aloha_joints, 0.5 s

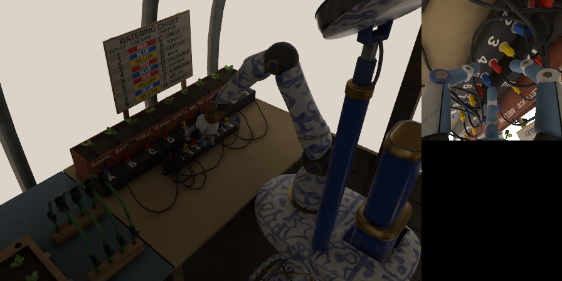R joints -13 22 -9 121 15 9 -10, 563 37 90, 48 2 -88, 88 2 48, 53, tips 0 -30 147, 34 21 147, -29 17 147. Torso joints 489. Base. Camera -322 887 1037, 55 -57 -62, -73 -68 -1
[-0.224, 0.390, -0.164, 2.109, 0.259, 0.153, -0.179, 0.37, 0.000, -0.030, 0.147, 0.034, 0.021, 0.147, -0.029, 0.017, 0.147, 0.489, 0.000, 0.000, 0.000]

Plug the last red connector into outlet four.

[-0.298, 0.147, -0.243, 2.072, 0.093, 0.692, -0.033, 0.31, 0.000, -0.030, 0.147, 0.027, 0.015, 0.147, -0.026, 0.015, 0.147, 0.489, 0.000, 0.000, 0.000]
